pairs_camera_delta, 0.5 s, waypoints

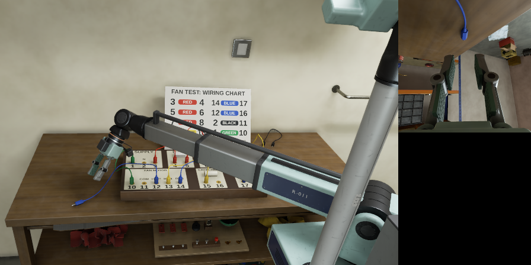R -378 151 1260, -51 86 -1, 70 40 -59, 28. Base. Camera 884, 9 -87 -49

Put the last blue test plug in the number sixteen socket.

position x=-49 y=+92 z=+3 rotation rx=-10.9 ry=-2.0 rz=+12.8 grip=-5
